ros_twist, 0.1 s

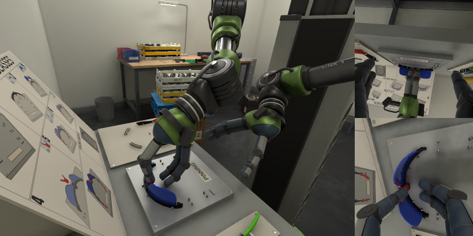R 445 -63 32, 31 -5 -95, -93 17 -31, 18, tips 0 -19 145, 12 16 147, -12 16 147. L 275 -22 51, 77 -28 -57, 29 95 -6, 126, tips 0 75 145, 12 -74 147, -12 -74 147. Base. Camera 614 184 313, -59 -69 -43, -77 63 4

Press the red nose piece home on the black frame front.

right_twist: {linear: {x: -0.001, y: -0.002, z: 0.006}, angular: {x: 0.00, y: 0.00, z: 0.00}}
right_gripper: {position: 0.015}
right_thumb: {thumb_x: 0.000, thumb_y: 0.000, thumb_z: 0.000}
right_index: {index_x: 0.000, index_y: 0.000, index_z: 0.000}
right_middle: {middle_x: 0.000, middle_y: 0.000, middle_z: 0.000}
left_twist: {linear: {x: 0.000, y: 0.000, z: 0.000}, angular: {x: 0.00, y: 0.00, z: 0.00}}
left_gripper: {position: 0.126}
left_thumb: {thumb_x: 0.000, thumb_y: 0.000, thumb_z: 0.000}
left_index: {index_x: 0.000, index_y: 0.000, index_z: 0.000}
left_middle: {middle_x: 0.000, middle_y: 0.000, middle_z: 0.000}
cmd_vel: {linear: {x: 0.000, y: 0.000}, angular: {z: 0.00}}
